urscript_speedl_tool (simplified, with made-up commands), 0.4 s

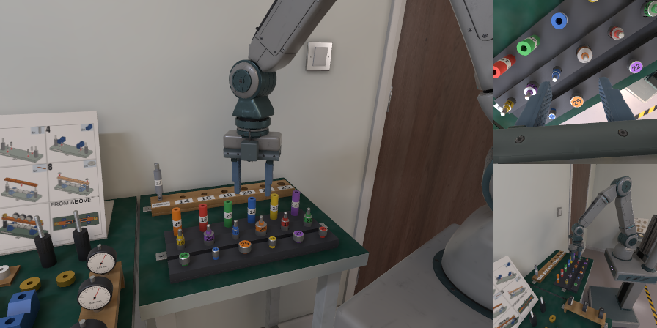R 16 267 564, 2 100 0, 98 -2 -20, 54. Base. Camera 392, 0 35 94, 100 -1 0

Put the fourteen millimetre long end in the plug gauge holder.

speedl(in_tool([-0.044, -0.032, 0.066, 0.00, 0.00, 0.38]), a=5)
rq_move(130)
set_base([0.000, 0.000, 0.000])
